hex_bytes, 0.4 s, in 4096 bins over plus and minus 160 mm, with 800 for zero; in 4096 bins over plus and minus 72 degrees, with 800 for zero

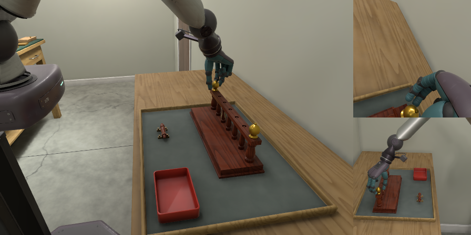R 127 276 750, -1 100 0, 64 1 77, 36, tips 14 21 124, 24 72 125, 6 72 126, -10 40 64, -22 40 57. Base. Camera 1265, -1 48 88, 100 2 0

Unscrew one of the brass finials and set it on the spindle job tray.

7FF80680A7FC809B359F880080080080080080080080080080080380C80A80080E800800800
